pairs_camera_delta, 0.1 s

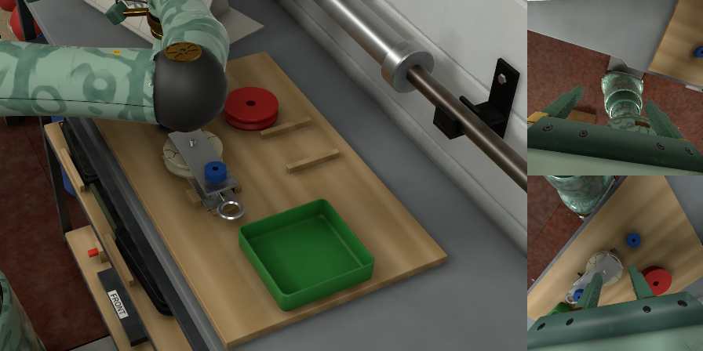R -124 -117 1310, 1 72 70, 7 -69 72, 48. L -389 -317 1400, -2 74 67, 50 58 -64, 110. Camera 909, 2 -74 -67

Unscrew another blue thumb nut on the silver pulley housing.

R: position x=+20 y=+25 z=-30 rotation rx=-0.3 ry=+17.1 rz=+16.1 | L: position x=+0 y=+0 z=+0 rotation rx=+0.1 ry=+0.0 rz=+0.0
